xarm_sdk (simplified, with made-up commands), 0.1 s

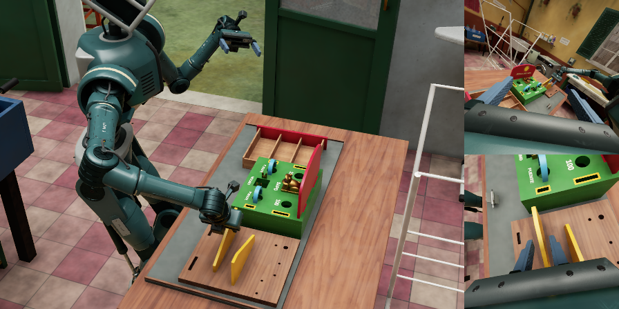R 410 -408 900, 14 53 -84, 97 -26 0, 31. L 411 221 1160, 34 -94 -7, -91 -35 23, 110. Base. Camera 523 -1678 2034, -7 82 -57, 100 8 0
right.set_servo_cartesian([410.0, -408.0, 899.6, 179.8, -33.2, 75.0])
right.set_gripper_position(238)
left.set_servo_cartesian([410.9, 220.5, 1159.8, 106.7, -75.9, 3.8])
left.set_gripper_position(850)
base.move(0.0, 0.0, 0.0)

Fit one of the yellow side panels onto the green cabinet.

right.set_servo_cartesian([410.4, -407.9, 881.4, 179.7, -32.8, 75.1])
right.set_gripper_position(114)
